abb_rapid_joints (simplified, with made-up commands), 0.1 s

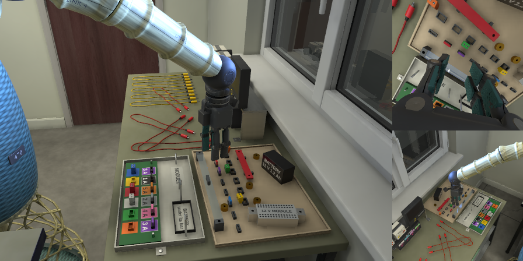R joints 138 -8 36 90 -22 -54 8, 722 150 106, -1 0 -100, 61 -79 0, 43. Torso joints 488. Base. Camera 804 -604 620, -15 84 -51, 98 18 0
MoveAbsJ [138.2,-7.6,35.6,90.0,-22.2,-53.7,8.0], v10, fine, tool0;
g_MoveTo 43.0;
Set_torso [487.7];
Set_base [0.0,0.0,0.0];

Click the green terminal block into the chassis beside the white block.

MoveAbsJ [135.1,-11.2,33.0,82.4,-18.7,-55.1,17.6], v400, fine, tool0;
g_MoveTo 44.5;
Set_base [0.1,0.0,0.0];
